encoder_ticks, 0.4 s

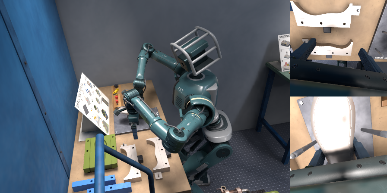R joints 119 18 -112 111 -81 67 -101, 411 -17 887, 22 4 -97, 18 -98 0, 63. L joints 123 63 -97 115 114 -103 55, 370 270 994, -1 -1 -100, 1 -100 1, 110. Torso joints 267. Base. Camera 222 1203 1818, 8 -83 -55, -100 -4 -8
3407,2251,779,3315,1131,2812,894,63,3444,2765,941,3359,3341,876,2668,110,267,0,0,2048

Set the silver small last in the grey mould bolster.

3400,2250,773,3319,1124,2809,900,53,3444,2766,941,3360,3341,877,2669,110,267,0,0,2048
